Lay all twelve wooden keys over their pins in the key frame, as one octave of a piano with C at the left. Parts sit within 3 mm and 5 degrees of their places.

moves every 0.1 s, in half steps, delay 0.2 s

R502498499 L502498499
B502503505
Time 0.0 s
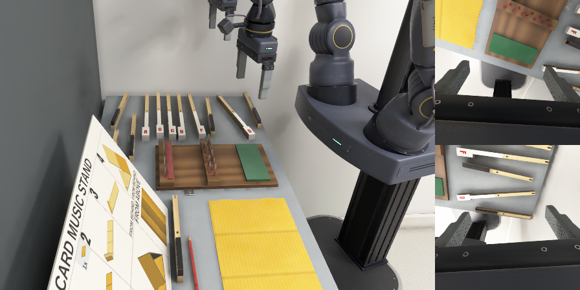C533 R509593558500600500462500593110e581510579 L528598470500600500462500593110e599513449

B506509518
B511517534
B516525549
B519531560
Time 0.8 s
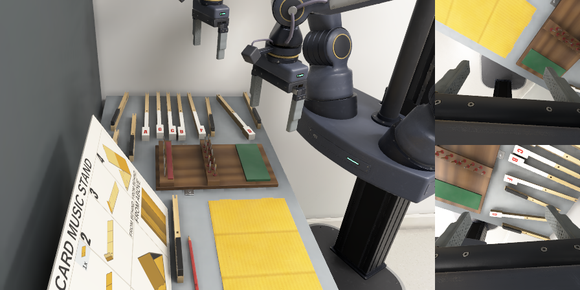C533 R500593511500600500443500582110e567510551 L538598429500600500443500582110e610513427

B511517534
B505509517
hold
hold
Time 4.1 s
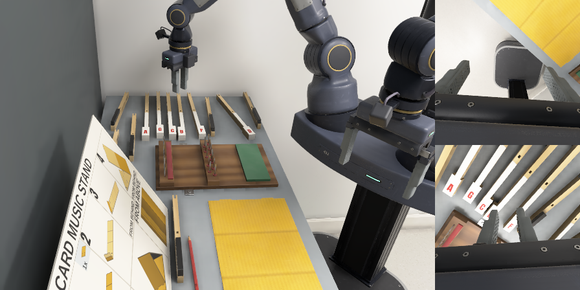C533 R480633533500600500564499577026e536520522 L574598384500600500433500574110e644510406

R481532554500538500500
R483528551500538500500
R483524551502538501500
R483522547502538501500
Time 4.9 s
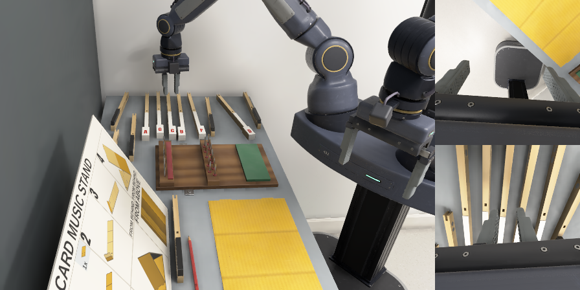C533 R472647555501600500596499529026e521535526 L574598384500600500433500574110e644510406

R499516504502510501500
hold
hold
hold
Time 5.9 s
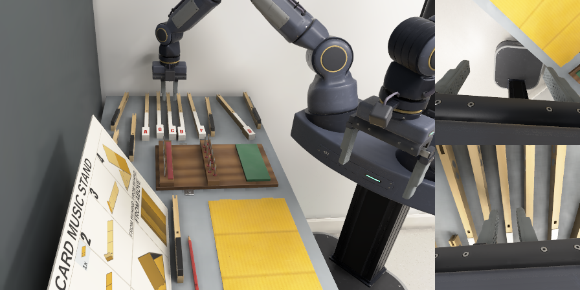C533 R471653558500600501599500513026e517540527 L575598384500600500433500574110e644510407

hold
R500514500
R500532500497500501500
R500538500
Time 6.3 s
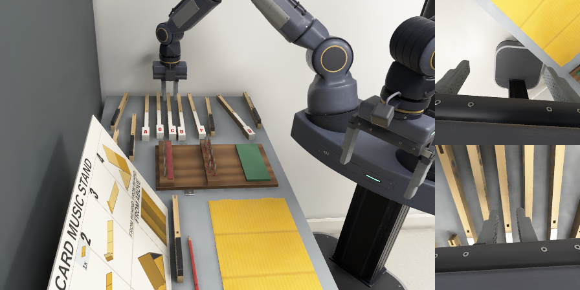C533 R471654558500600501599500513026e518540526 L575598384500600500433500574110e644510407

R502532501
R503516499
hold
hold
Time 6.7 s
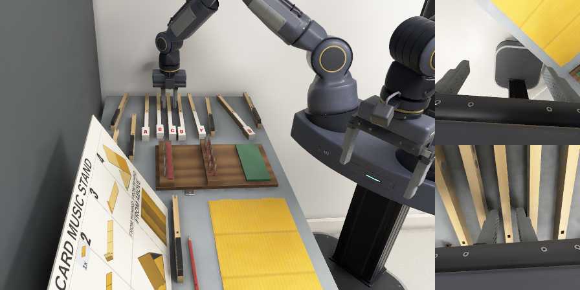C533 R470662558500600499599500513026e514545528 L575598384500600500433500574110e644510407

R502498501502500501474
R502498501
R503498499500500500500
hold
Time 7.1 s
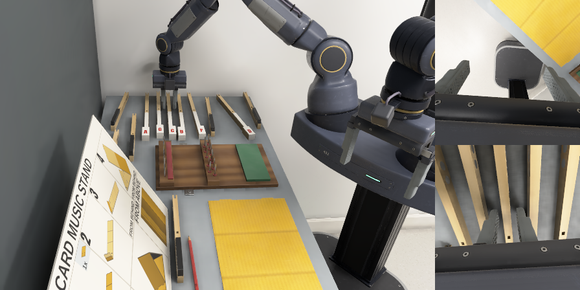C533 R470662558500600500599500513026e514545528 L575598384500600500433500574110e644510407

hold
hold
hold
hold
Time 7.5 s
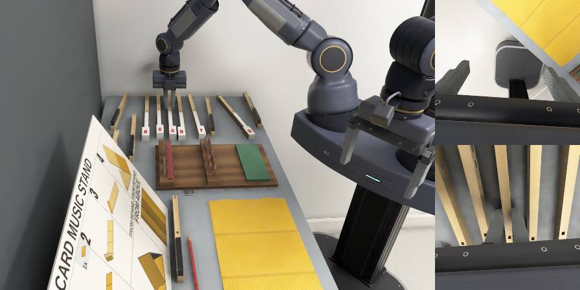C533 R470662558500600500599500513011e514545528 L575598384500600500433500574110e644510407

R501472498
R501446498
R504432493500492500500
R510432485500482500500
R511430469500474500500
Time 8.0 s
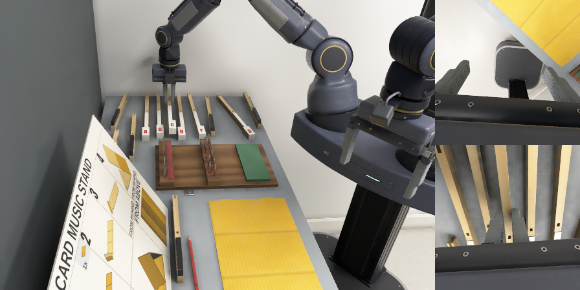C533 R471653557500600500599500515012e518539527 L575598384500600500433500574110e644510407

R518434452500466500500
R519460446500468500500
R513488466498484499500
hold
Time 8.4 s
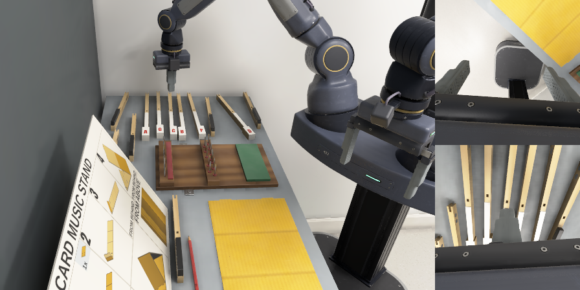C533 R473640550499600500594501535000e525530524 L575598384500600500433500574110e644510407

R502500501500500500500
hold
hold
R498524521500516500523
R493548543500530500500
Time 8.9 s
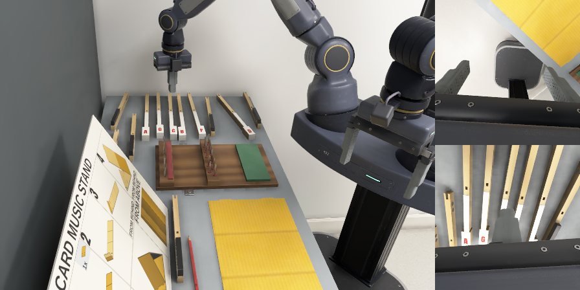C533 R474640547500600500592500539000e527528523 L575598384500600500433500574110e644510407

R492560552500536500500
R492554548502534501500
R497532529502522501500
R501508510
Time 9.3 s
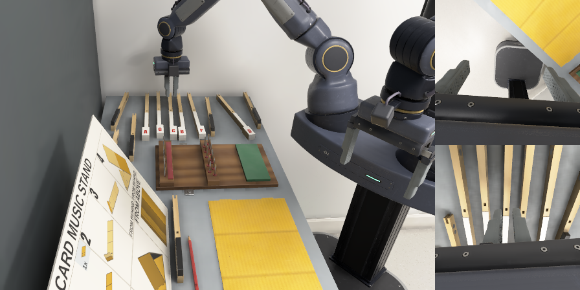C533 R472649554500600500598500521022e521536525 L575598384500600500433500574110e644510407

hold
R503498499
R503502499
R503516499
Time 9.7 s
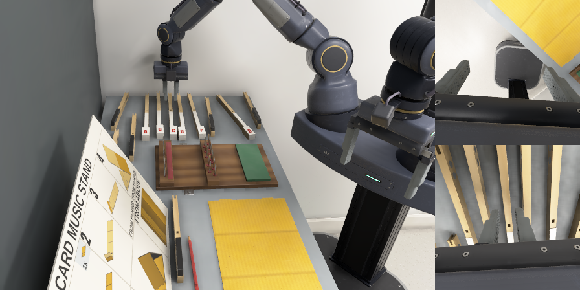C533 R472653558500600500599500512023e518539526 L575598384500600500433500574110e644510407

R503530499
R502534501
R502530501
R503516499
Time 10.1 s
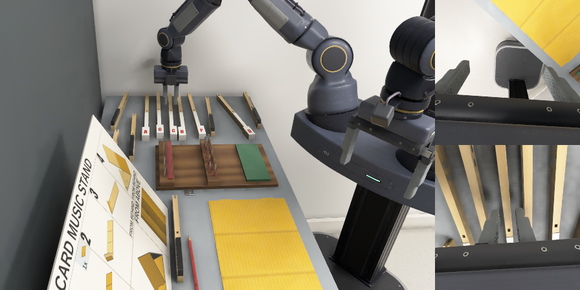C533 R472658558500600500599500512023e516542527 L575598384500600500433500574110e644510407

R503504499
hold
R503498499499500502477
hold
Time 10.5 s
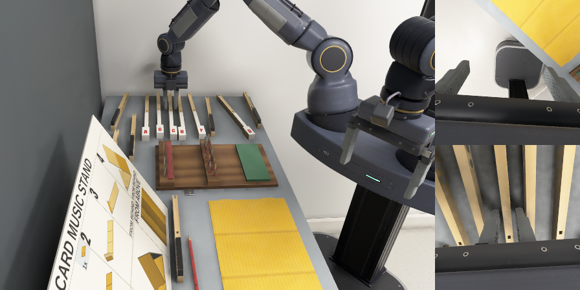C533 R472662558500600500599500512023e515544527 L575598384500600500433500574110e644510407

hold
hold
hold
hold
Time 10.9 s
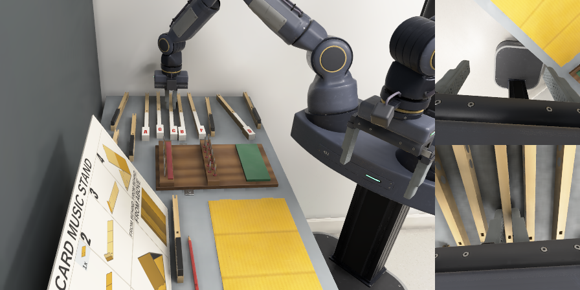C533 R472662558499600500599501512011e515544528 L575598384500600500433500574110e644510407

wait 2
R500472500
R501446498500498500500
R504432493500492500500
R508430484500484500500
R513432470500474500500
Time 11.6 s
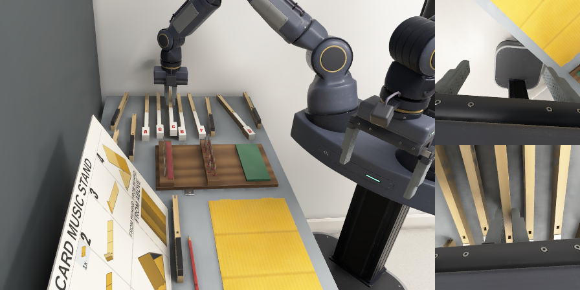C533 R472654557499600500599501513011e519538526 L575598384500600500433500574110e644510407

R517434453500466500500
R521460435501464498500
R526486421501464498500
R529498409498464499500
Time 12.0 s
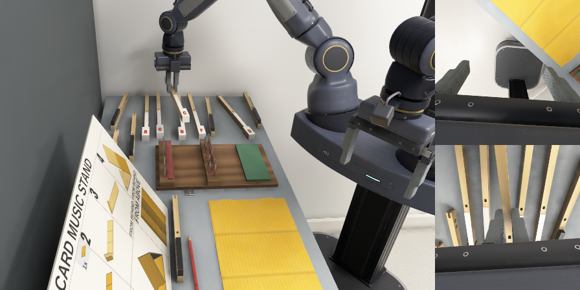C533 R474642551499600500595501531011e525530524 L575598384500600500433500574110e644510407

R531498403497462501500
R532498397500462500500
R532498397500462500500
R534498398498462499500
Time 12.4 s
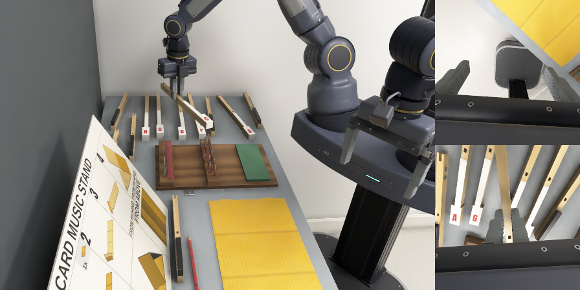C533 R479640532499600500583501556011e531524519 L575598384500600500433500574110e644510407

R533498400498462499500
R531498398500464500500
R531498398500464500500
R534498398500462500500
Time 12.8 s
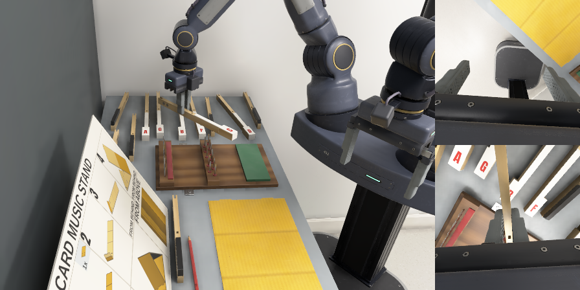C533 R486640509500600500563500578011e535520513 L575598384500600500433500574110e644510407

R533498400498462499500
R532498401498464499500
R530498400500464500500
R530502405500462500500
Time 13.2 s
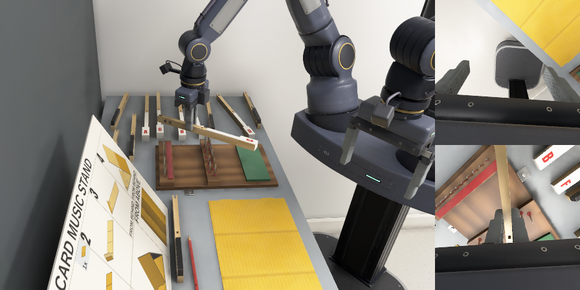C533 R493640484500600500535500594011e537519503 L575598384500600500433500574110e644510407

R527504415498462499500
R524510432497462501500
R516514446499464502500
R512512464500470500500
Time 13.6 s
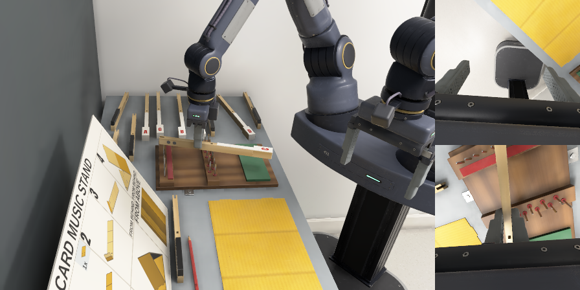C533 R498641466500600500511500599011e537520496 L575598384500600500433500574110e644510407

R507510478500480500500
R506506492500490500500
hold
hold
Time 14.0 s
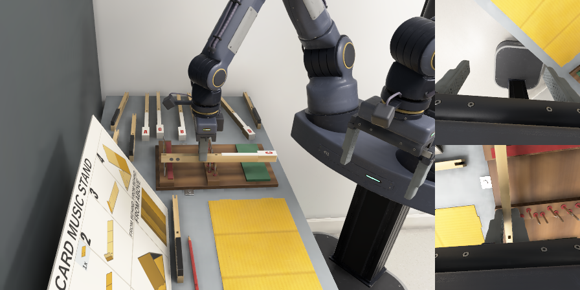C533 R501644457500600500488500599011e535523491 L575598384500600500433500574110e644510407

hold
hold
hold
R501498503
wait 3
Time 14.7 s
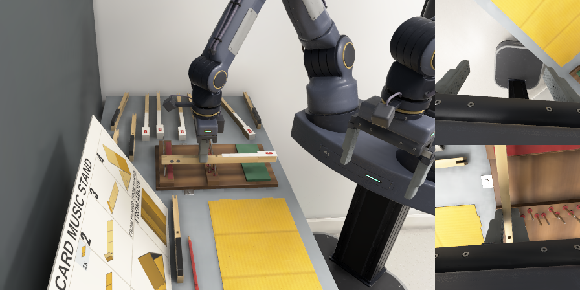C533 R501644457500600500487500599011e535523491 L575598384500600500433500574110e644510407

R502500501
R503504499
R503508499
R500510500
R501512503
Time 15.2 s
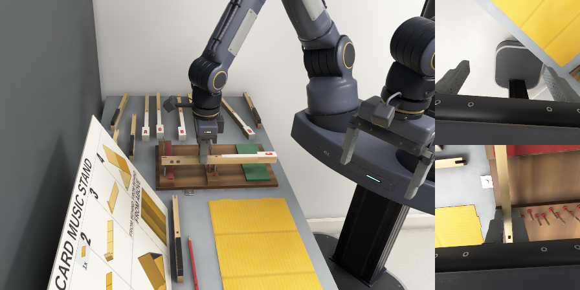C533 R501645457500600500487500599011e534523491 L575598384500600500433500574110e644510407

R502514501
R502520501
R502526501
R502528501
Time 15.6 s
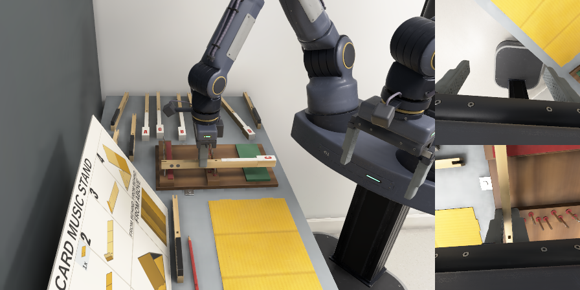C533 R501648457500600500487500599011e533525489 L575598384500600500433500574110e644510407

R502522501500500500510
R502512501500500500507
hold
hold
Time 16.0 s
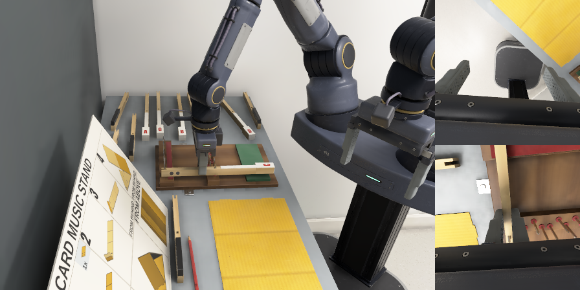C533 R501654457500600500487500599011e530528486 L575598384500600500433500574110e644510407

hold
hold
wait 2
R502468501
R501440503500500500514
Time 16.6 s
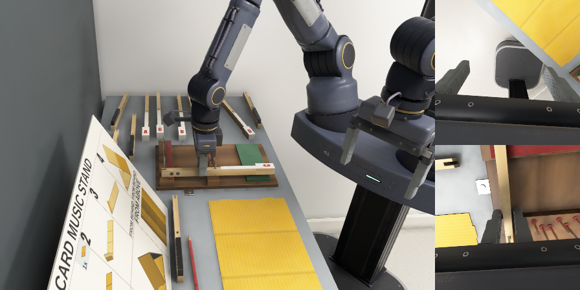C533 R501654457500600500487500599018e530528486 L575598384500600500433500574110e644510407

R503442509500506500500
R507460519500514500500
R510480533500522500500
R511492548500530500500
